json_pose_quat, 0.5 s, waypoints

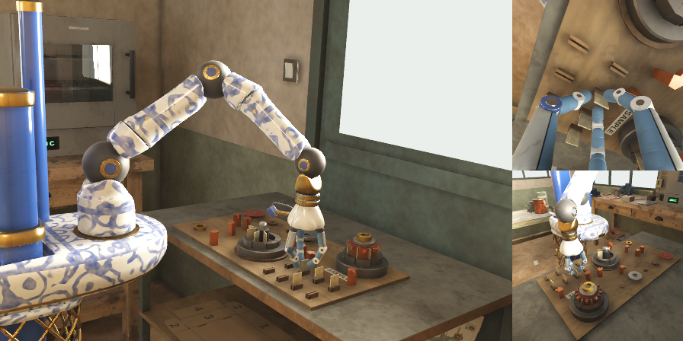R 439 -318 49, 0 1 -100, 100 0 0, 23, tips 0 -19 146, 17 9 147, -16 10 147. Base. Camera -486 -1284 583, 60 76 -23, 79 -61 5
{"arm": {"position": [0.439, -0.318, 0.049], "rotation": [0.002, -0.707, -0.707, -0.003], "gripper": 0.023, "thumb": [0.000, -0.019, 0.146], "index": [0.017, 0.009, 0.147], "middle": [-0.016, 0.010, 0.147]}, "base": [0.000, 0.000, 0.000]}

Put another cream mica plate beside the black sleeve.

{"arm": {"gripper": 0.000, "thumb": [0.000, -0.015, 0.146], "index": [0.002, 0.001, 0.143], "middle": [-0.002, 0.001, 0.143]}}
